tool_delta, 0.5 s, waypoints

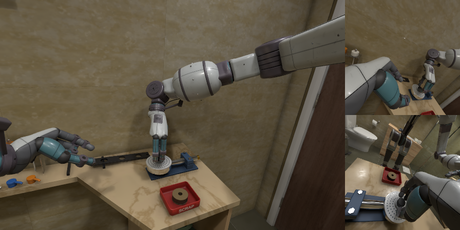R -30 388 621, -2 100 0, 2 0 -100, 32, tips 22 32 153, 33 84 155, 9 84 154. L -219 281 432, 78 50 38, 42 4 -91, 29, tips 22 -24 153, 22 -92 155, 8 -54 93. Base. Camera 476, 2 33 94, 100 -6 0

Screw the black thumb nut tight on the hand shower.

R499500501499502387501t500500500i500500500m500500500 L500501500500500500499t501500500i500500500m500500500 B500500500
